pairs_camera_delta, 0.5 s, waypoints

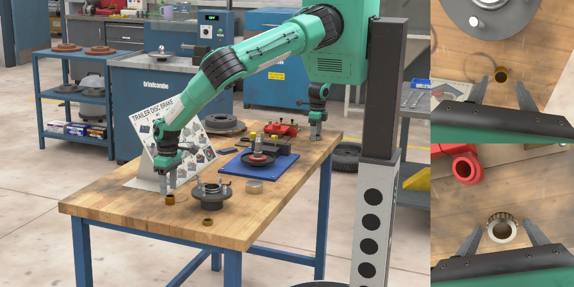R 452 -32 2728, 0 95 30, 42 -27 87, 82. L -155 149 2014, 0 95 30, -41 27 -87, 54. Base. Camera 806, 0 -95 -30

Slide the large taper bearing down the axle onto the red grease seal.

R: position x=+0 y=+1 z=-1 rotation rx=+0.0 ry=+0.0 rz=+0.0 grip=-35 | L: position x=+1 y=+0 z=+0 | base forward=+0 left=+0 turn_left=+0.0
